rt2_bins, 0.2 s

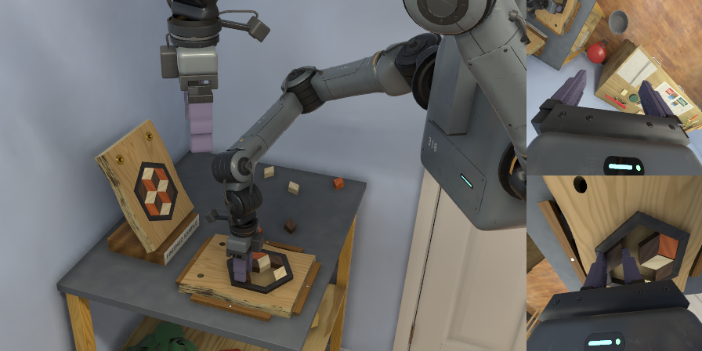R 407 -300 897, 0 0 -100, -49 -87 0, 30. L 530 72 1472, 0 0 -100, 0 100 0, 94. Base. Camera 586 842 1839, -17 -85 -50, -98 18 2

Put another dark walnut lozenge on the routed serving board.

0 129 129 125 128 128 128 147 128 128 128 128 128 128 0 128 128 128
